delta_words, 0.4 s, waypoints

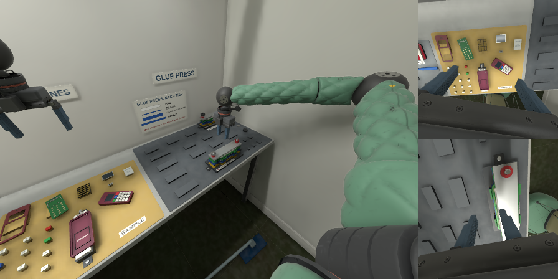R 74 421 626, 0 100 -1, 68 0 -73, 43. L -511 229 368, 0 100 0, 92 0 38, 110. Base. Camera 551, 0 59 81, 100 0 0

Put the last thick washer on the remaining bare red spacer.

R right 71 down 34 away 146 cw 1 L right 0 B500500500
